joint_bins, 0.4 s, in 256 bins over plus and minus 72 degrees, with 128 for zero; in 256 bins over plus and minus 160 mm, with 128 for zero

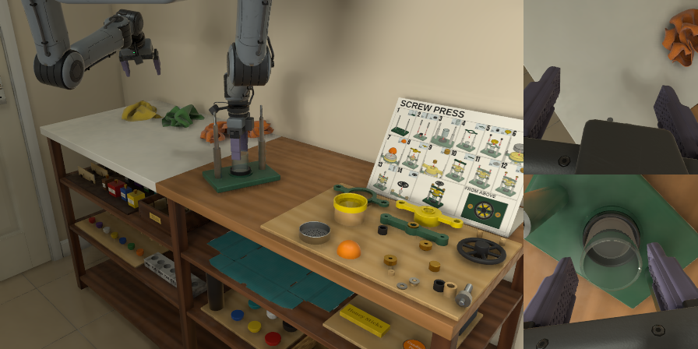R joints 19 -10 -21 53 8 -73 106, 485 -51 96, 0 0 -100, 100 0 0, 68. L joints 12 9 -2 94 3 -73 18, 608 324 320, 54 16 -83, 31 -95 2, 94. Torso joints 782. Base. Camera -896 -480 648, 89 23 -40, 24 -97 -2

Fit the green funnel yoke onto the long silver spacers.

109 138 125 172 133 105 125 171 128 128 128 128 128 128 128 255 128 128 128 128
